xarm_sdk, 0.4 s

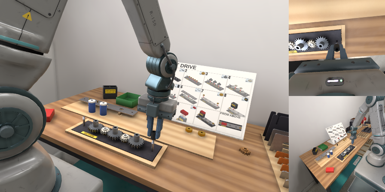R 392 -153 931, 1 0 -100, 0 -100 0, 16. Base. Camera -69 -311 1220, 87 38 -32, 43 -90 9
arm.set_servo_cartesian([391.9, -152.7, 931.3, 179.7, -0.3, 0.1])
arm.set_gripper_position(127)
base.move(0.0, 0.0, 0.0)

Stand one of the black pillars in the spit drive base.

arm.set_servo_cartesian([392.0, -152.6, 924.3, 179.7, -0.3, 0.1])
arm.set_gripper_position(68)
